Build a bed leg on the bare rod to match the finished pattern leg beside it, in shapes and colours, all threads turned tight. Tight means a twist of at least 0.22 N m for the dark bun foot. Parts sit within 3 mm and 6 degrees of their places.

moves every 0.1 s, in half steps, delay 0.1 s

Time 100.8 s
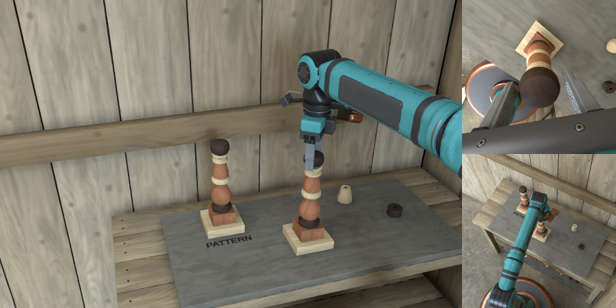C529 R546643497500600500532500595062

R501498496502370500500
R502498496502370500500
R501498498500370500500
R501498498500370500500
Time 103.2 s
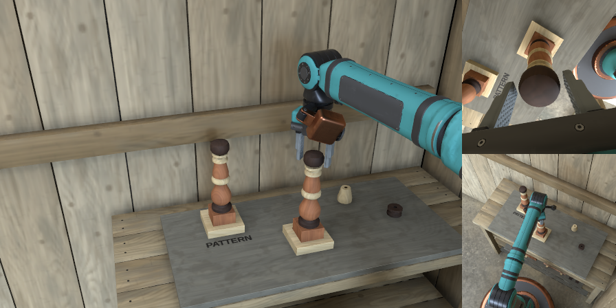C529 R546643497500600500584501446062

R500498497500618500500
R500498497500628500500
R501498498500630500500
R501498498500630500500
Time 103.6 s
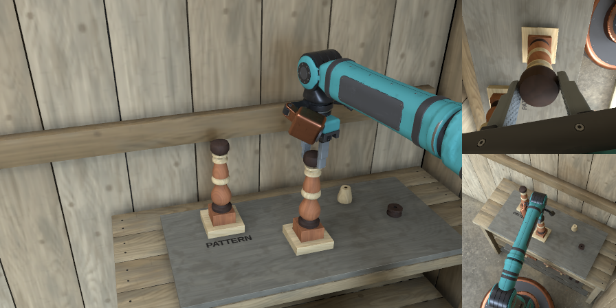C529 R546643497500600500541500409048

R502498499500630500500
R502498498500630502500
R502498498500630502500
R500498496501630502500
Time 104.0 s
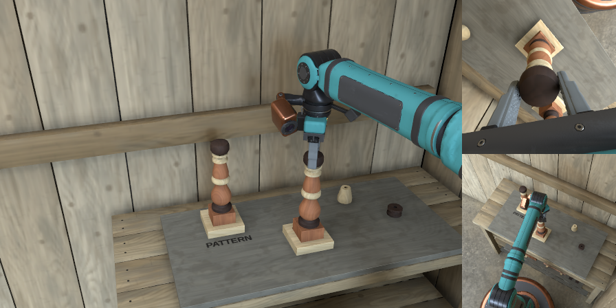C529 R546643497500600500465500406048

R500498496500630500500
R500498497499630501500
R500498497499630502500
R501498498501630503500
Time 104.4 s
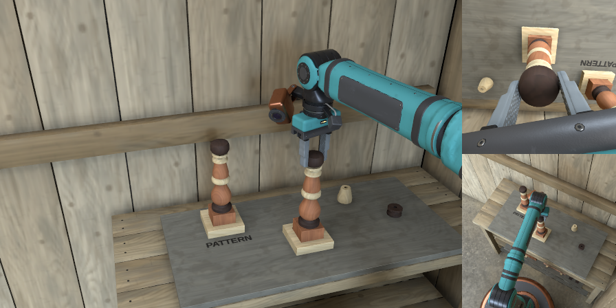C529 R546643497501600500409501458048

R500498498501630502500
R500498498502630502500
R500498498500630502500
R499498498501630502500
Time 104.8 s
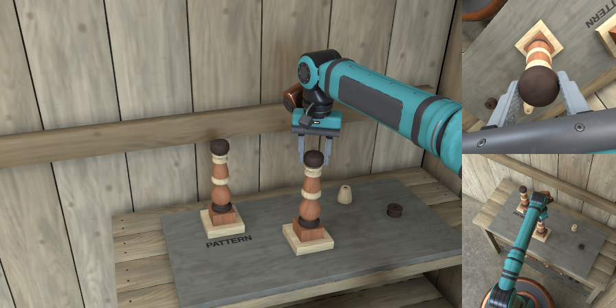C529 R547643497500600500406500534048

R501498497501630502500
R500498497501630501500
R500498497502630501500
R499498497500630500500
